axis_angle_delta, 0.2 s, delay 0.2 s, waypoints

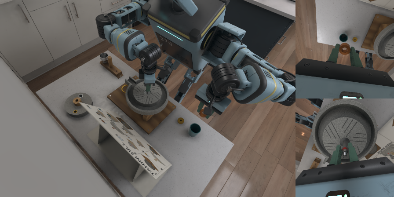R 421 93 188, 0 0 -100, 67 74 0, 21. L 404 386 269, -2 0 -100, 0 -100 0, 31. Base. Camera 836 445 864, -44 -37 -82, -69 73 4

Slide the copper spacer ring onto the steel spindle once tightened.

right position: 0.0 0.0 0.0; rotation: 0.00 0.00 -1.00 30.3; gripper: 0.0
left position: 0.1 0.0 0.0; rotation: 0.00 -1.00 0.09 0.9; gripper: 2.4
base: 0.0 0.0 0.0
